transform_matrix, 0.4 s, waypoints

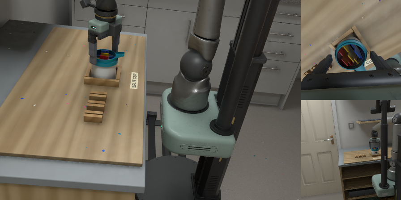R 362 95 99, 0 0 -100, -51 -86 0, 104. Camera 267 1041 569, -6 -83 -55, -99 0 12
matrix: 0.857 -0.515 -0.002 0.362 -0.515 -0.857 -0.001 0.095 -0.001 0.002 -1.000 0.099; gripper: 0.104

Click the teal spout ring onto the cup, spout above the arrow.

matrix: 0.857 -0.515 -0.001 0.362 -0.515 -0.857 0.000 0.096 0.000 0.001 -1.000 0.144
